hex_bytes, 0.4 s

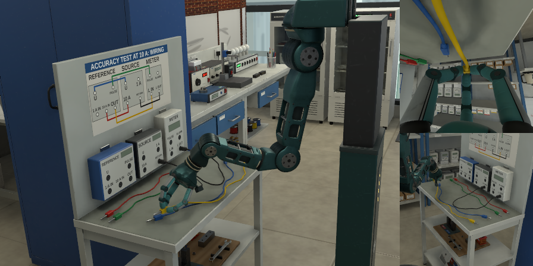R -142 673 1365, -54 65 -53, 35 -40 -85, 10, tips 0 -14 151, 13 8 151, -9 5 151. Base. Camera 1535, -1 30 95, 100 5 0

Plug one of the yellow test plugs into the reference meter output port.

6984D9653B4E682C4DFFF800800800800800800800800800800800800
